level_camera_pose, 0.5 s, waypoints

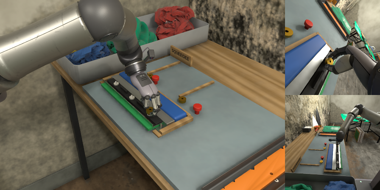R 8 522 685, 0 100 0, 55 0 -83, 20, tips 12 23 104, 20 56 105, 5 57 105, -9 36 47. Base. Camera 582, -2 57 82, 100 3 0
R502630421500600500555500417020t500500500i500500500m500500500r500500500 B500500500

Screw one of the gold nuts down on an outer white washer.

R507626425499600500572501430036t501491500i500507500m501508500r500499504
